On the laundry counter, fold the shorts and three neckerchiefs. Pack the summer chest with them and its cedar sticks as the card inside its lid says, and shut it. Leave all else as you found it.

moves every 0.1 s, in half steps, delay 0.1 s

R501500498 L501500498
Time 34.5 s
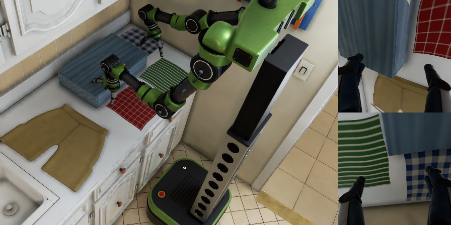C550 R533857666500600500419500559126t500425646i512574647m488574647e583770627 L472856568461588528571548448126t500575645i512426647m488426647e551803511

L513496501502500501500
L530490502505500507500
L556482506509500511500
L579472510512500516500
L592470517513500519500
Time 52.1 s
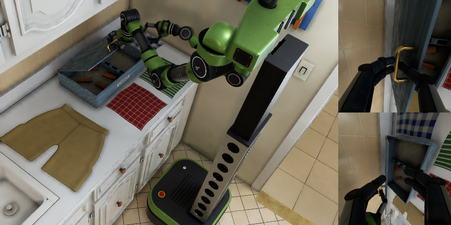C550 R519814643430568523565573479030t500478643i512525645m488525645e641809582 L477815621443573538560569460004t500514646i512493645m488493646e545788539

R450520520500504500500t500493502i500503501m500503501 Li500501500
R454526526m500502501
R456532526i500503501 Lt500486493
R457536528 Li500502499
R458538530
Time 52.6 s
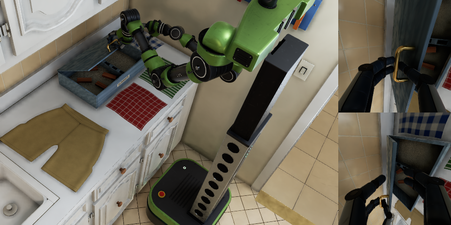C550 R508820648431568524564573477039t500471645i512528646m488528646e632808587 L477815621443573538560569460004t500514646i512493646m488493646e545788539

R457530531
R455522530
R458512527
R467506522
R480500514
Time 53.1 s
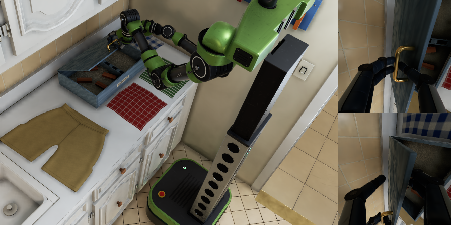C550 R499825655431568524564573477039t500471645i512528646m488528646e622806593 L477815621443573538561569459004t500514646i512493645m488493646e545788539

R491496508 L501500498i500501500
hold
Lt500485493m500501500
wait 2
Lm500502499
L500502500t500489495m500501499
R500498497 L500500500t500496499i500501500m500501500
L497498500t500501500i500499500m500499500
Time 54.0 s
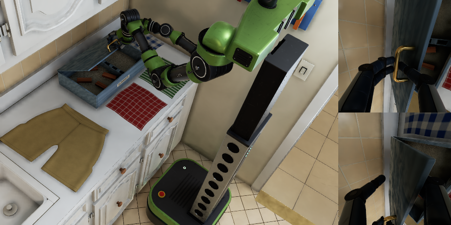C550 R497824656431568524564573477039t500471645i512528646m488528646e621805594 L477815621443573538560569460004t500514646i512493646m488493646e545788539

R498496499 L496498502t500502500i500497500m500497500
R500498500 L496498502t500499499i500499500m500499500
L497498500t500498499i500498500m500498500
L499498502t500502498i500492500m500493500
Ri500498500 Lt500504498i500490500m500490500
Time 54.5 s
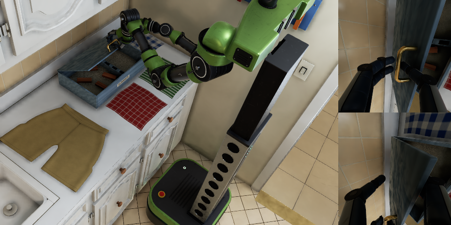C550 R497823656431568524564573477040t500471645i512529646m488528646e621805594 L476814621442572538560570460011t500520647i512491646m488491646e545788540

L501500498t500500498i500494501m500494501
L508490494502500501500t500501498i500494501m500494501
L518478489505500504500t500501499i500495501m500495501
Ri500497500 L527468481506502508500i500496500
L535468472508504509500t500502499i500495500m500495500
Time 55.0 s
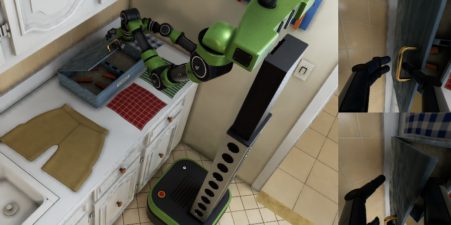C550 R497824656431568524564573477039t500471645i512529647m488528646e621805594 L477811621441570540559571461027t500525645i512481647m488481647e546790538

L537476464508510509500t500501500m500497500
L535486457509514511500t500502501i500495500m500496500
L534494450509516511500i500497500m500497500
Ri500496499 L530498444509516511500t500503501i500496500m500495500
L527498436509516511500t500502500i500497500
